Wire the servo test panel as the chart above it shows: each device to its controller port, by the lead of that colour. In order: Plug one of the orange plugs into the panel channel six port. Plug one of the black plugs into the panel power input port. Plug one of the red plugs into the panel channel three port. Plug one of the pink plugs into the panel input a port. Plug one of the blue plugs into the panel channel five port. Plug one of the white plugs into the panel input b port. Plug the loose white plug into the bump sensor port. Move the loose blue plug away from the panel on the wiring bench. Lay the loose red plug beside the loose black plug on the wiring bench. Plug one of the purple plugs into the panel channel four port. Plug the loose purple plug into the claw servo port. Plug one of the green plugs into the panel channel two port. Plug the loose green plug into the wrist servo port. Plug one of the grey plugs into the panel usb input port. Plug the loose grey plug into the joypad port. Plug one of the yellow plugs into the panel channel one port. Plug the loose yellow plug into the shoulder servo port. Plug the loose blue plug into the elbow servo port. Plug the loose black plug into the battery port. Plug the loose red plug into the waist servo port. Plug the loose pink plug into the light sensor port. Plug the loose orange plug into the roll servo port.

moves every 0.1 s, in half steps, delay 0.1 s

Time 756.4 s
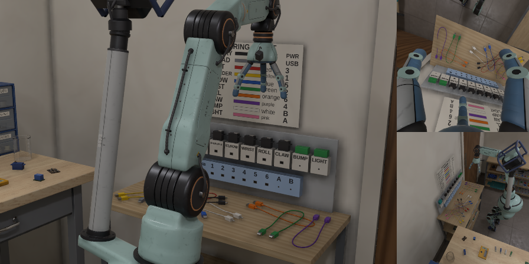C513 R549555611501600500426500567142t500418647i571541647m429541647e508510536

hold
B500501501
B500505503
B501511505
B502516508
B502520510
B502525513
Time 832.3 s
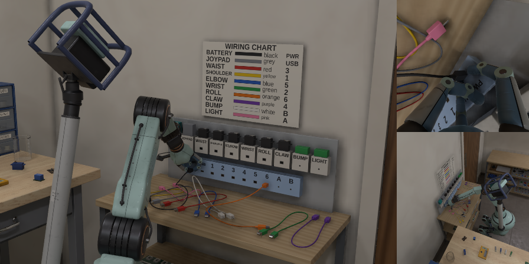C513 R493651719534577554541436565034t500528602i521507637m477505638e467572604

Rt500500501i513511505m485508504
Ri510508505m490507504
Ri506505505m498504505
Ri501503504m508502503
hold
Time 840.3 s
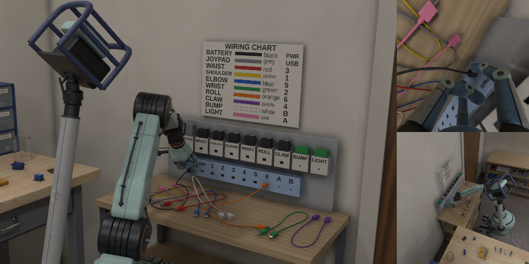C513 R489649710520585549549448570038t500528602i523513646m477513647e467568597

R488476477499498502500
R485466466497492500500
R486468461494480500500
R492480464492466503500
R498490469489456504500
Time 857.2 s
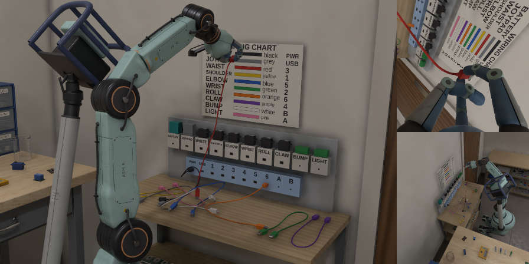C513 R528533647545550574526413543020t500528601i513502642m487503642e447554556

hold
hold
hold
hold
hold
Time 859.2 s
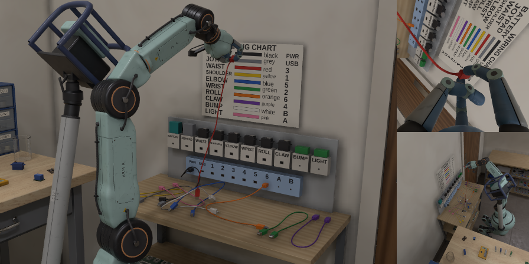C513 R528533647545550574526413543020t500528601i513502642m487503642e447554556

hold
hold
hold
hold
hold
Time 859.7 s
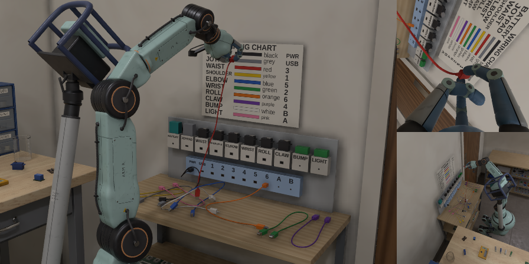C513 R528533647545550574526413543021t500528601i513502642m487503642e447554556

hold
hold
hold
hold
hold
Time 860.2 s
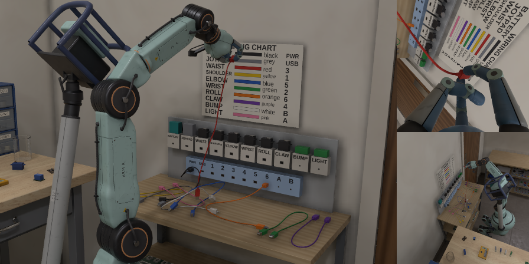C513 R528533647545550574526413543020t500528601i513502642m487503642e447554556

hold
hold
hold
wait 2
R480498520499496502500
R460498540496490502500
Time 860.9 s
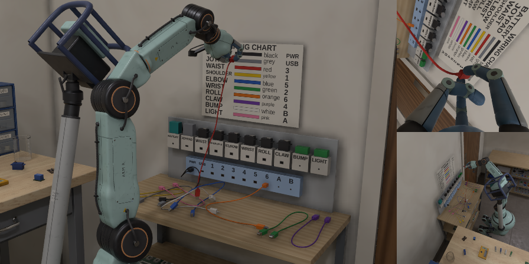C513 R527533648545550574526413543021t500528601i513502642m487503642e448554555

R451500548495488503500
R450500546495488503500
R452500546495486503500
R452498546495486503500
R452504546495488503500
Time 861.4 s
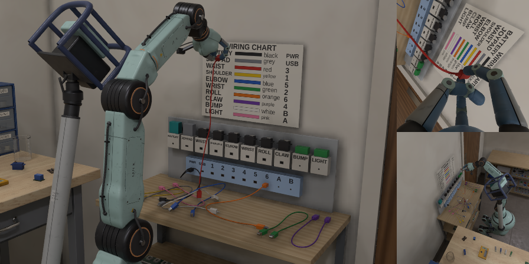C513 R514533660535555576523416550020t500528601i513502642m487503642e458554557

R455510543496488502500
R454514545496488502500
R454518545495488503500
R452522546495486503500
R453522542495488503500
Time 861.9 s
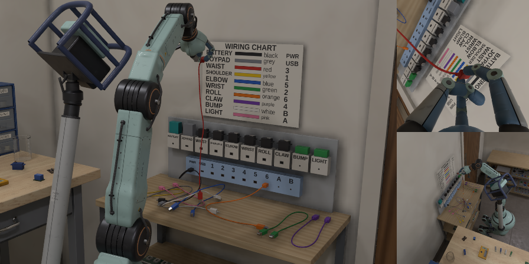C513 R501536672526559576519420556021t500528601i513502642m487503642e463555563

R471518525
R487514510499496502500
R492520501496496502500
R489528501495498503500
R486534501493498502500
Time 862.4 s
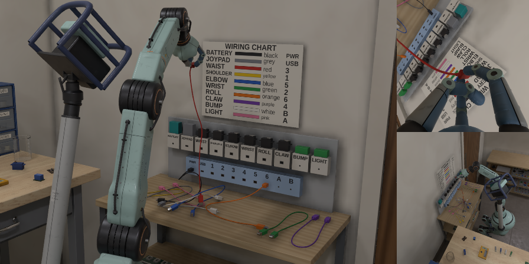C513 R494542677521563575517422560020t500528601i513502642m487503642e463555563

R484534500493496502500
R484536497493496502500
R484540494492498503500
R485548484489500504500
R485556471487500502500
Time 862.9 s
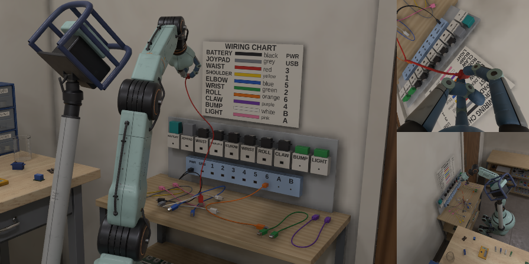C513 R490553676518568571517427566021t500528601i513502642m487503642e463554558

R483562462486498504500
R483564456485498505500
R484568454482500506500
R485568453482502506500
R498570456485502505500
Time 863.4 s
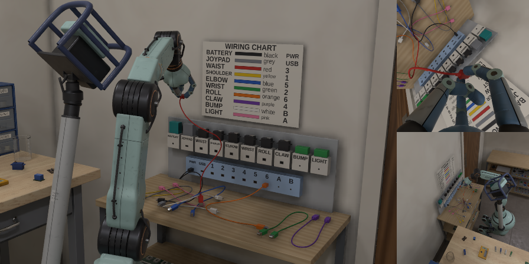C513 R486571665515578561519437575020t500528601i513502642m487503642e461554546

R517574459489504504500
R543576463493508502500
R561578466496510502500
R571578466499510502500
R573578468500512500500
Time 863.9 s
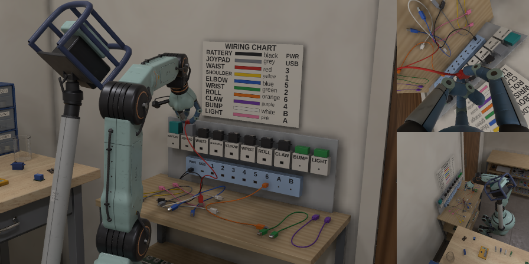C513 R495592654516582554526443578021t500528601i513502642m487503642e452554541

R573580471500512500500
R571580479500512500500
R567580499498514499500
R557576523500514497500
R551578544501512498500
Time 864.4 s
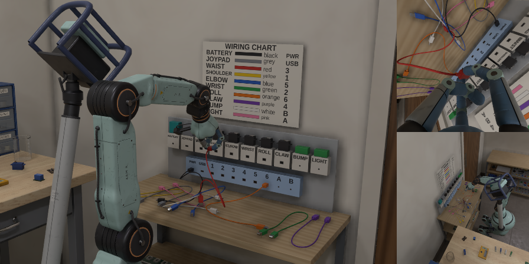C513 R515614650522582552535443575020t500528601i513502642m487503642e450553550

R547578559500512500500
R544578565500514500500
R545578568501514498500
R543574566503512500500
R540570564503510500500
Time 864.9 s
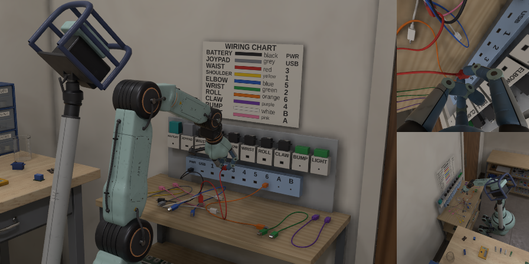C513 R528635666528582549544443570021t500528601i513502642m487503642e465557570

R535556557501508498500
R529542549501506498500
R517524536
R509512523
hold
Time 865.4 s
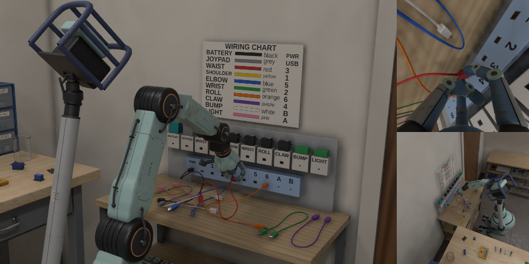C513 R536647678531582548548443567020t500528601i513502642m487503642e473562582

R500502503
hold
hold
hold
R495502509501500498500
R488504516
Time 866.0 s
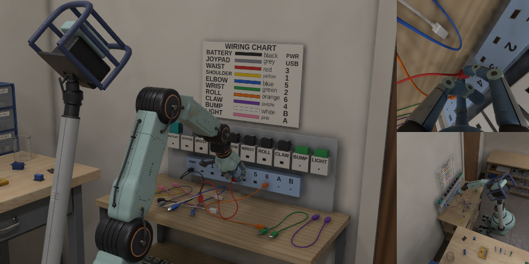C513 R536647679531582549547442566021t500528601i513502642m487503642e473562582

R483508520501500498500
R482508521
R480508523501500498500
R482508524503500497500
R490506521
